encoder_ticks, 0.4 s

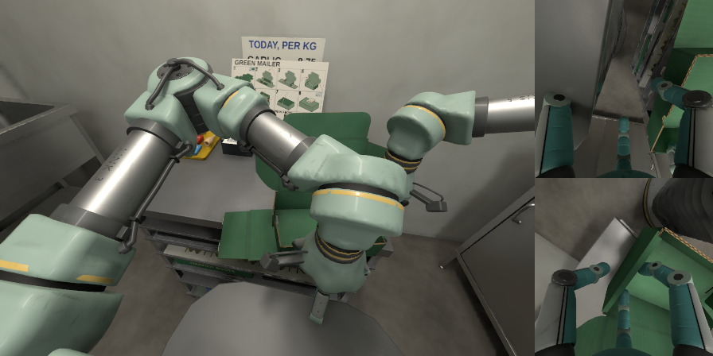R joints 126 32 -128 111 -88 77 119, 456 -171 917, 0 0 -100, -22 98 0, 46, tips 0 -31 146, 27 16 146, -27 15 146. L joints 107 2 -88 129 -108 97 144, 265 -52 924, 4 -4 -100, 68 74 0, 76, tips 0 51 147, 38 -22 147, -38 -22 146. Torso joints 261. Base. Head 11 41. Camera 108 16 1304, 73 15 -66, 20 -98 0
3478,2411,595,3310,1049,2930,3401,46,0,-31,146,27,16,146,-27,15,146,3264,2070,1050,3513,818,3156,3689,76,0,51,147,38,-22,147,-38,-22,146,261,0,0,2048,2178,2519

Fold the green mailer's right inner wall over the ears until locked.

3476,2412,595,3312,1047,2927,3405,46,0,-32,146,27,16,146,-27,15,146,3244,2094,1025,3550,824,3151,3647,87,0,51,147,45,-25,147,-44,-26,147,261,0,0,2048,2178,2519
